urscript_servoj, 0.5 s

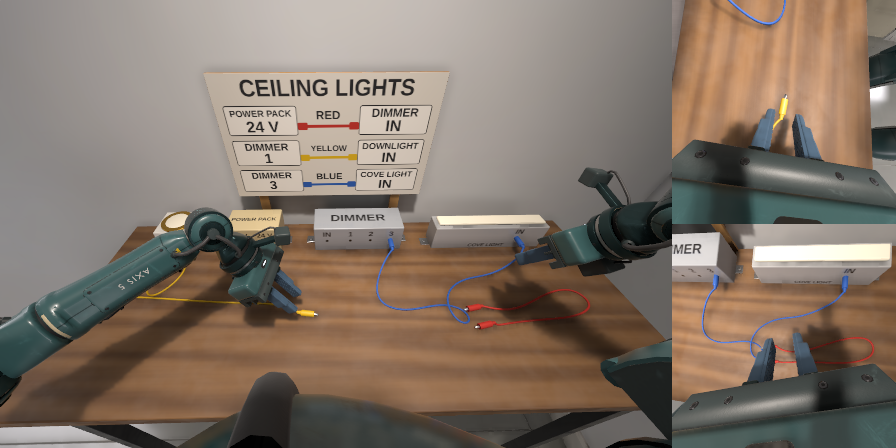R joints 54 113 -67 133 -99 45 23, 347 -419 155, 50 5 -86, 10 -100 0, 26. L joints 54 29 -66 98 -95 77 -50, 412 8 55, -17 -51 -84, -95 32 0, 26. Torso joints 378. Base. Head -12 42. Camera 111 -17 512, 73 -15 -67, -20 -98 0
servoj([0.9437, 1.9742, -1.1683, 2.3249, -1.7296, 0.7791, 0.4051]) # right
rq_move(196) # right
servoj([0.9504, 0.5081, -1.1483, 1.7040, -1.6609, 1.3359, -0.8794]) # left
rq_move(195) # left
set_torso([0.378])
set_base([0.000, 0.000, 0.0000])
set_head([-0.2041, 0.7321])

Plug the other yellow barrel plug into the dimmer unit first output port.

servoj([0.9037, 0.4609, -1.1907, 1.6534, -1.7188, 1.2757, -0.8955]) # left
